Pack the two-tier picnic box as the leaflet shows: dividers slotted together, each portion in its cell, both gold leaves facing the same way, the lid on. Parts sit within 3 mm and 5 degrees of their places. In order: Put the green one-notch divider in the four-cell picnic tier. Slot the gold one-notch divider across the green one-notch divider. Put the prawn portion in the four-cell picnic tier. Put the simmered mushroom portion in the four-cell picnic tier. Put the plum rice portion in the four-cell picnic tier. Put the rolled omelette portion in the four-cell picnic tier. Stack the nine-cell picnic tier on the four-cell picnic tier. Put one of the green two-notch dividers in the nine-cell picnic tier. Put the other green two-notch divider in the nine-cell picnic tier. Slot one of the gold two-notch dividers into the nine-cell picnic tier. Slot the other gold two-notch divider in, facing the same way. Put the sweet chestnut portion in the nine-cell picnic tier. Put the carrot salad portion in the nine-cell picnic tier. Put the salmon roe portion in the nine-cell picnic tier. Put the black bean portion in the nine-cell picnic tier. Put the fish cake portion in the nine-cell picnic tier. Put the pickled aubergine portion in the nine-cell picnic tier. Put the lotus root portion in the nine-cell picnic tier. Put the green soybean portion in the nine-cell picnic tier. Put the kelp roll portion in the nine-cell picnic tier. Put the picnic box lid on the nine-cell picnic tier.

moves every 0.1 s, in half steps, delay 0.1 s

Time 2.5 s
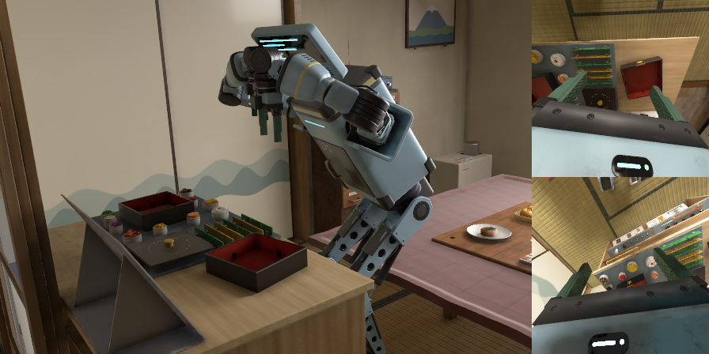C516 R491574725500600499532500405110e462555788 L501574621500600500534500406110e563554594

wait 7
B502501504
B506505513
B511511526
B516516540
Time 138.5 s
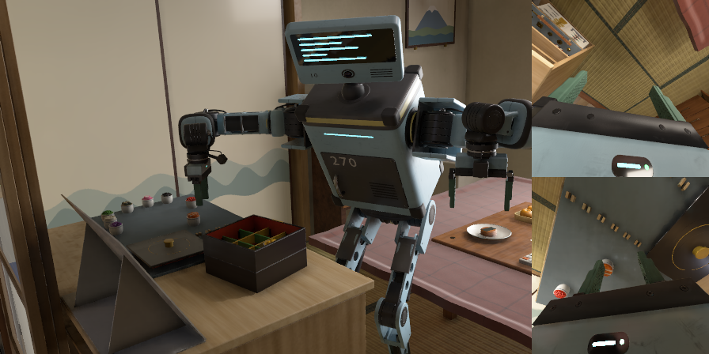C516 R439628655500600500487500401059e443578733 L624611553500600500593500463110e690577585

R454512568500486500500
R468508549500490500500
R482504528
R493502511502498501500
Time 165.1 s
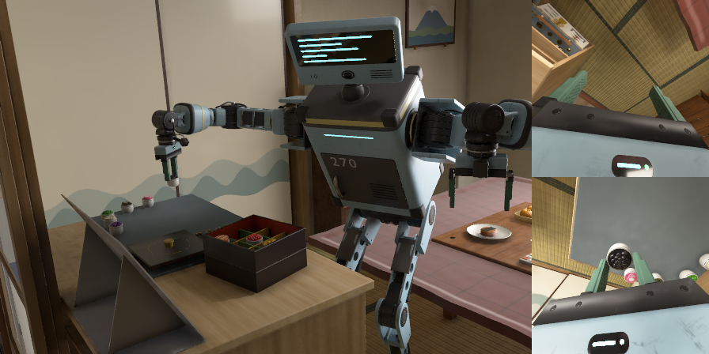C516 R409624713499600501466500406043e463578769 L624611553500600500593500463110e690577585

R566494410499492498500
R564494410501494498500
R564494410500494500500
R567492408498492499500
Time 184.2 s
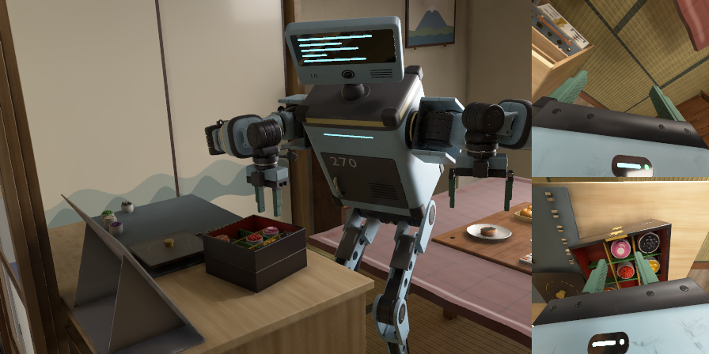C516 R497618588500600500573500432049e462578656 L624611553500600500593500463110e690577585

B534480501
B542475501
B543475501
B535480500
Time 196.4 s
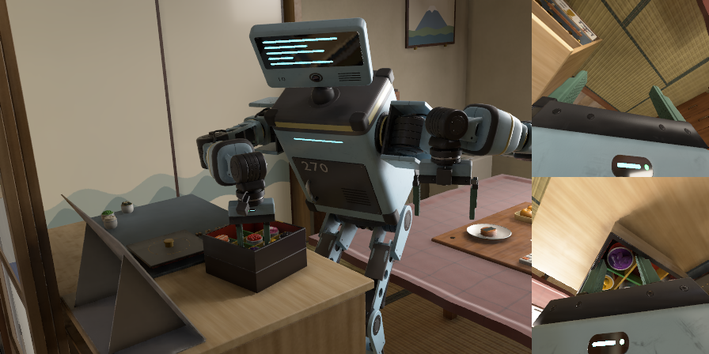C516 R487632556500600500400500497049e459582628 L600611543500600500593500464110e666577575

hold
hold
R500488500
R500472500
R500446500
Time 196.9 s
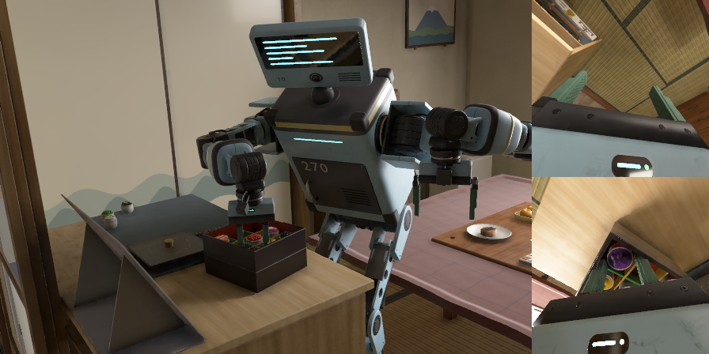C516 R487631556500600500400500497049e459581628 L600611543500600500593500464110e666577575

R495426505500500500510
R472430526500496500500
R447452548500492500500
R429478561501490498500
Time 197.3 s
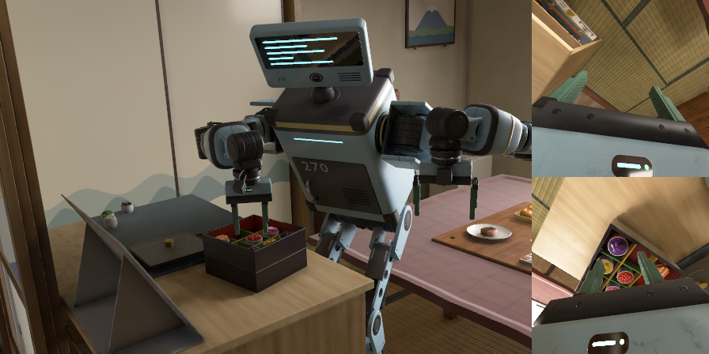C516 R483616560500600499400500495059e452573633 L600611542500600500593500464110e666577575

R423500568502488499500
R422510572502486501500
R422510572500486500500
R422510572500488500500
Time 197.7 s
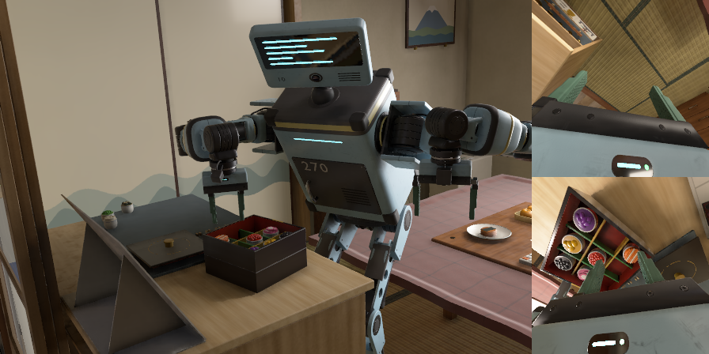C516 R468616573500600500401500487059e439575643 L600611543500600500593500464110e666577575

R422512572502488501500
R423512570502488499500
R423510570502488499500
R422508572500488500500e461500582
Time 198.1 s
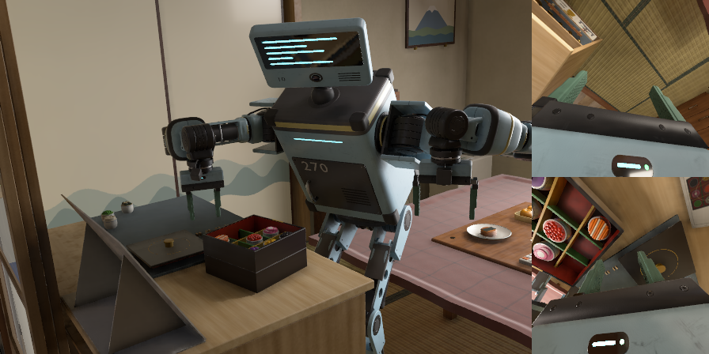C516 R451618588500600500403500477059e426578661 L600611543500600500593500464110e666577575

R423510570500488500500
R423510570500488500500
R422512572502488501500
R423510570502488501500
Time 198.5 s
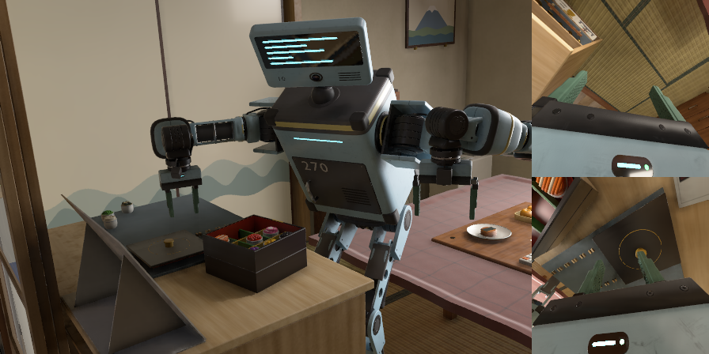C516 R434620604500600499405500468059e419579679 L600611543500600500593500464110e666577575

R423508570500488500500
R423508570500488500500
R422510572500488500500
R423510570500488500500
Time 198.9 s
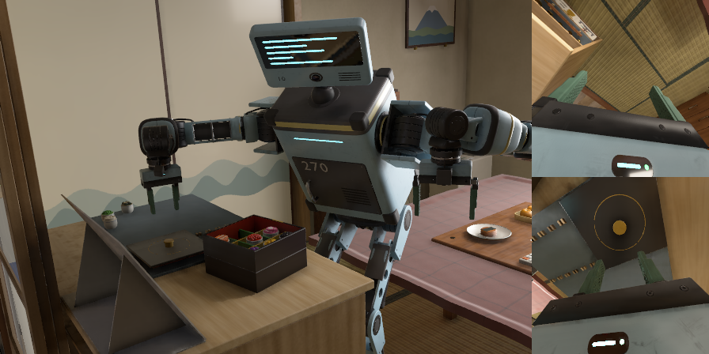C516 R417622619500600500408500460059e416580696 L600611543500600500593500464110e666577575

R420510571500488500500
R422510572502488501500e503492557
R422510572502488501500
R423508568500488500500
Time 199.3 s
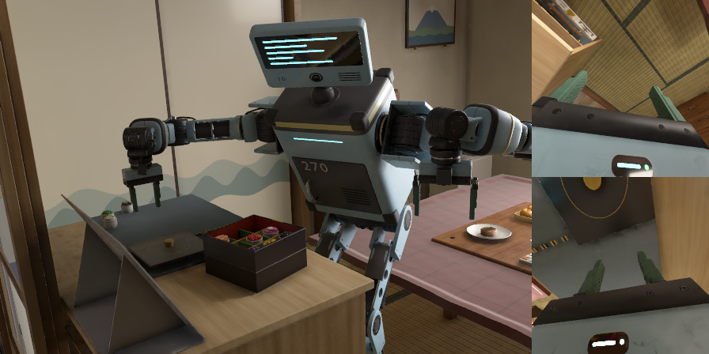C516 R400625635500600500413500451059e416580710 L600611543500600500593500464110e666577575

R423510570500488500500
R420510571500488500500
R421510569500488500500
R423510570500488500500
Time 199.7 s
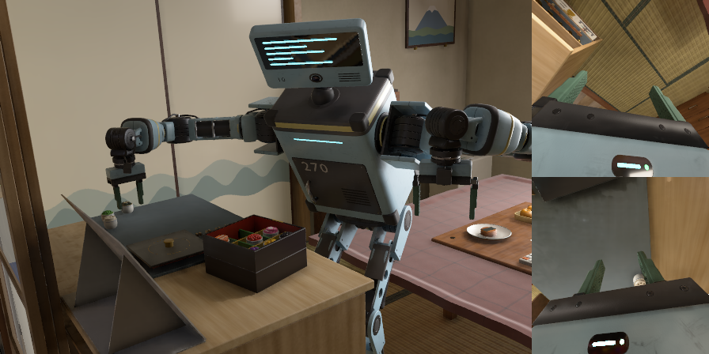C516 R383627650500600500417500444059e418580719 L600611543500600500593500464110e666577574

R425510569500486500500
R429508563500488500500
R436508557499490502500
R456506540499494502500
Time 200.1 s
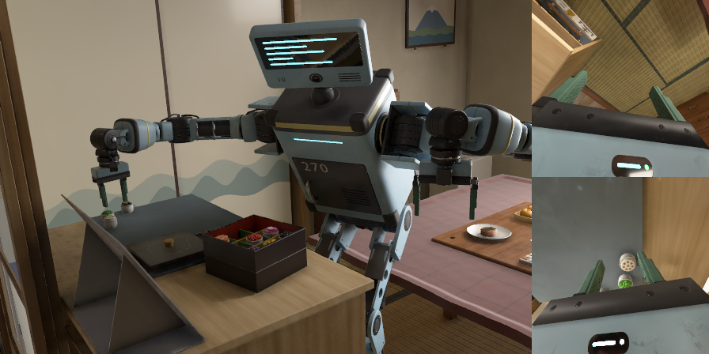C516 R365629667501600500424500435059e418580722 L600611543500600500593500464110e666577574

R475502524502496501500
R487500509
R495500503
hold
